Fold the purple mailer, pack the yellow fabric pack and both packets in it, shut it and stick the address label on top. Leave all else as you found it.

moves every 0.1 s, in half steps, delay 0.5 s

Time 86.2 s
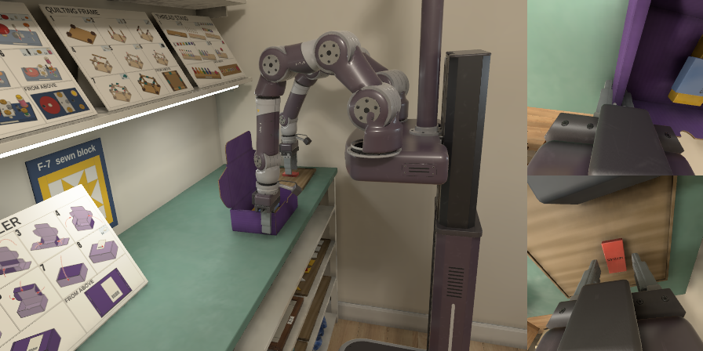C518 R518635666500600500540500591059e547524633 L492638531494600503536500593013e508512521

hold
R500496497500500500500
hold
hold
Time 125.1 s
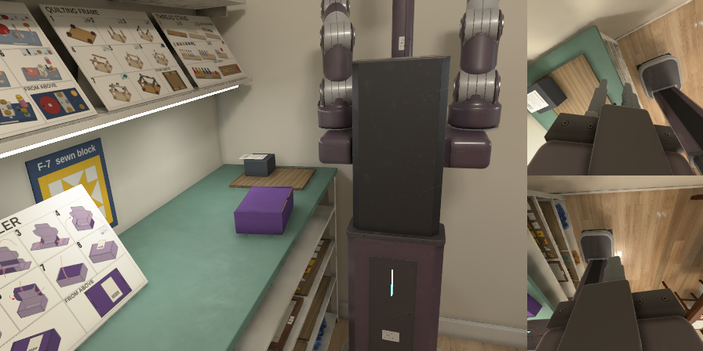C518 R676580600500600501598500478000e656470558 L560589654503598522562515423030e556478599

L365484551533470510500
Re500502500 L359484543533470513500e449516519
L357486537533472513500
L353488532534474514500
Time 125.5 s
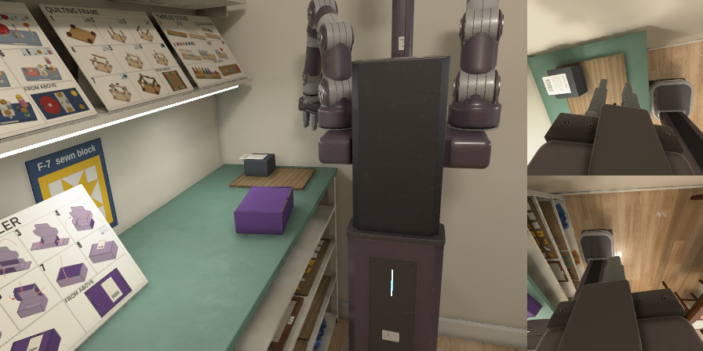C518 R676580599500600501598500478000e656470558 L538587667496593536577526441030e549479601

L355488525535476516500
L361486519535476519500
L365488518537476522500
L368490518538480526500
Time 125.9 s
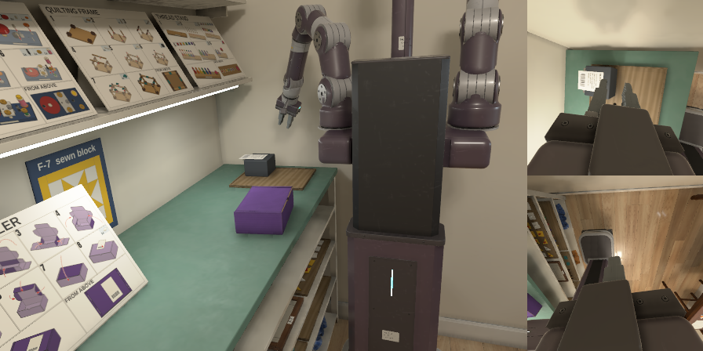C518 R676580599500600501598500478000e656470558 L512584678481582553584542466030e539483604

L375494515536498538500
L389496509530518550500
L424492506523536556500
L461486502515548556500
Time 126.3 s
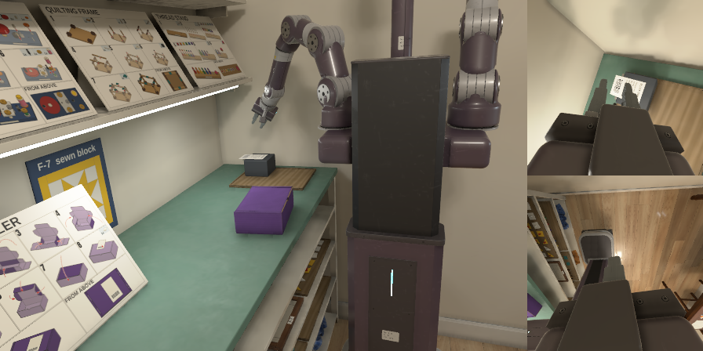C518 R676580599500600501598500478000e656470558 L479582685460562568582557495030e525492608

L495488496513556556500
L515494486512560551500
L532502473514560545500
L541510458515560539500
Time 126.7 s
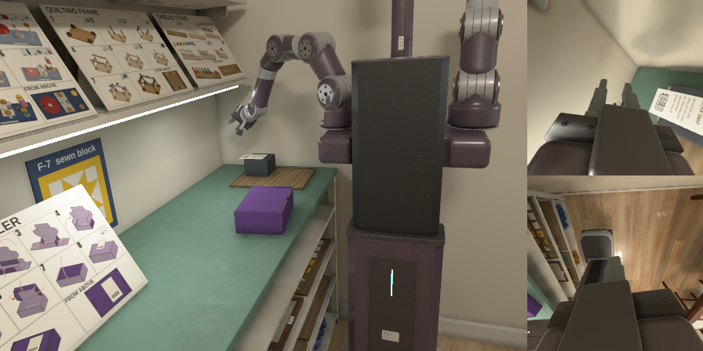C518 R676580600500600500598500478000e656470558 L458581688452536580564576504030e515503610

L552516443516560533500
L556520432516558528500
L556522425514554522500
L547520429512546516500
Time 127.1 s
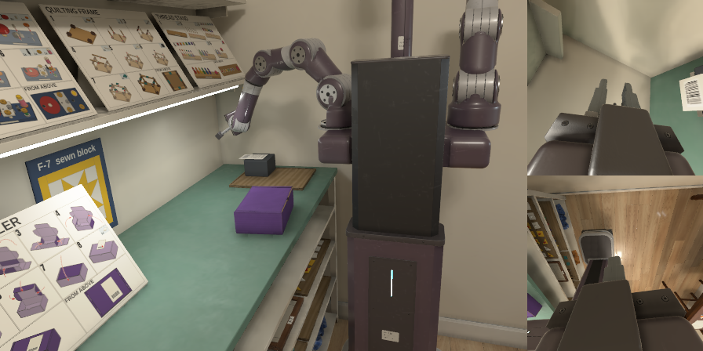C518 R676580600500600501598500478000e656470558 L458580686483512598527596493030e500517604

L504512462507530510500
L460504500
L440500521
L441498522
